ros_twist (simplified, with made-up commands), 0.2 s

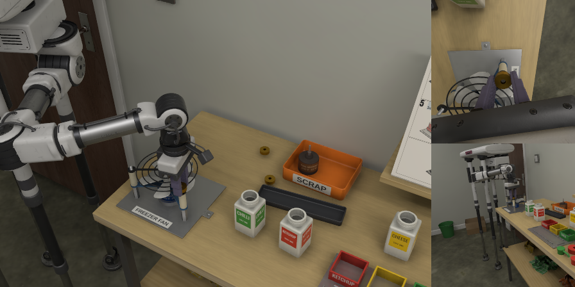R 619 -273 125, 0 0 -100, -20 -98 0, 27. Base. Camera 883 -1124 998, -15 75 -64, 99 16 -5

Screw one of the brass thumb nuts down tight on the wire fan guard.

twist: {linear: {x: 0.002, y: -0.001, z: -0.002}, angular: {x: 0.01, y: 0.00, z: -2.06}}
gripper: {position: 0.000}
cmd_vel: {linear: {x: 0.000, y: 0.000}, angular: {z: 0.00}}
